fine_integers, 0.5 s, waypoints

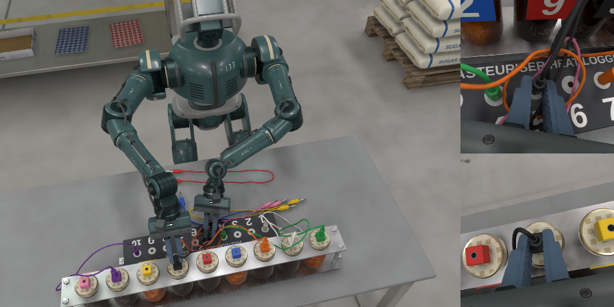R 732 -220 1007, 60 0 -80, 0 -100 0, 14. L 613 -110 888, 67 -24 -70, -34 -94 0, 13. Base. Camera 1271 -176 2050, -64 13 -76, 21 98 -1
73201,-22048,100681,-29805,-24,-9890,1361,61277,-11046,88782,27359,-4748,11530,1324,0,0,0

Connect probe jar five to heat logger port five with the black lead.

73240,-22148,100440,-29842,-10,-9712,0,61410,-10980,88450,27560,-4717,11262,0,5,8,0
